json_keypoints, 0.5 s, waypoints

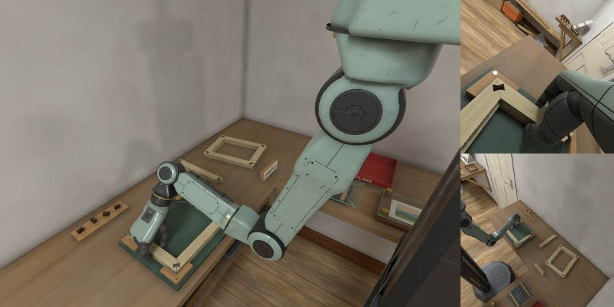R 488 210 32, 5 -2 -100, -14 99 -3, 20, tips 20 28 149, 20 80 150, 9 54 75, -13 51 67. Base. Camera -26 414 720, 57 -62 -54, -73 -68 1
{"arm": {"points": [482.1, 212.6, 151.5, 490.8, 190.4, 32.3, 485.1, 229.7, 31.2], "thumb": [19.9, 27.9, 148.9], "index": [20.3, 79.6, 149.6], "middle": [8.5, 53.8, 75.3], "ring": [-13.5, 51.3, 66.9]}, "base": [0.0, 0.0, 0.000]}

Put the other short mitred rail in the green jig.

{"arm": {"points": [480.9, 214.7, 149.5, 489.5, 191.3, 30.4, 483.7, 231.7, 29.0], "thumb": [19.8, 26.8, 148.9], "index": [20.3, 80.7, 149.7], "middle": [8.5, 53.9, 75.2], "ring": [-13.5, 51.4, 66.9]}, "base": [-0.1, 0.0, -0.001]}
